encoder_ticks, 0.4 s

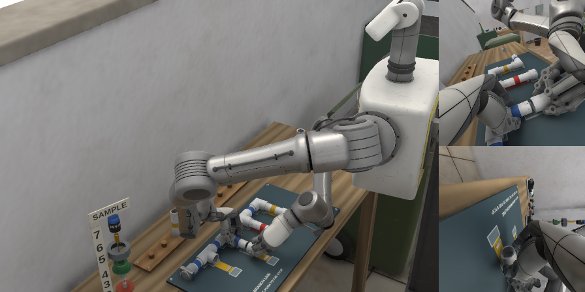R joints 37 19 -104 102 -29 -64 33, 402 104 30, 70 -10 -71, 14 99 0, 17, tips 15 27 134, 17 72 135, 7 49 67, -11 47 60. L joints 72 37 -126 79 -11 35 81, 474 91 33, -34 4 -94, 10 99 0, 12, tips 15 -29 134, 17 -68 136, 7 -48 70, -11 -46 63. Torso joints 923. Base. Camera -135 1336 1245, 40 -75 -52, -89 -45 -4
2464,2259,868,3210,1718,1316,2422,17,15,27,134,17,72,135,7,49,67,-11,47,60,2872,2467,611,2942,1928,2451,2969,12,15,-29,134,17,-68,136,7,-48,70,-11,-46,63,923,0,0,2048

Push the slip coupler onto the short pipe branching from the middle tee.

2463,2263,868,3211,1716,1318,2423,2,16,42,130,18,58,132,7,49,68,-11,46,60,2872,2467,611,2942,1928,2451,2969,0,15,-35,133,17,-60,134,7,-48,71,-11,-45,63,923,0,0,2048
